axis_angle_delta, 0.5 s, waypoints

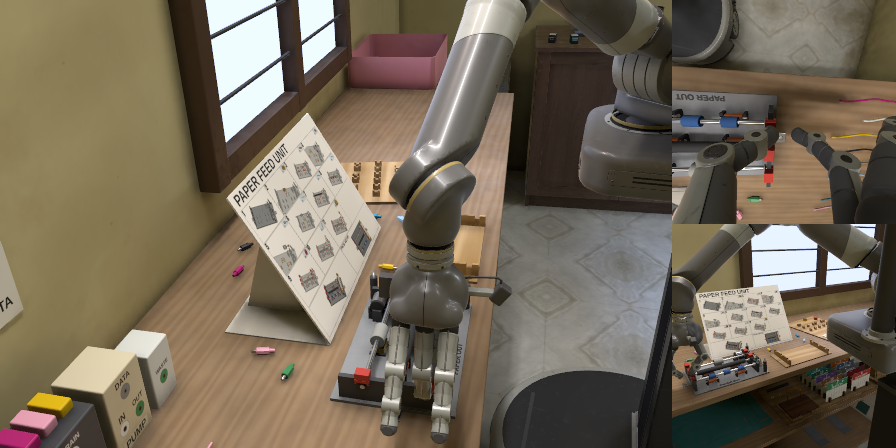R 319 597 80, -1 9 -100, -13 99 9, 16, tips 0 -19 173, 30 124 158, 0 20 178, -30 125 157. Base. Camera 146 1275 686, 35 -81 -46, -93 -37 -6

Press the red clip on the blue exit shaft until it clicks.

position: -0.1 0.2 0.4; rotation: 0.89 0.41 0.18 0.8; gripper: 2.5; thumb: 0.0 -0.9 0.6; index: 0.0 0.1 0.0; middle: 0.0 0.0 0.0; ring: 0.0 -0.1 0.0
base: 0.0 0.0 0.0
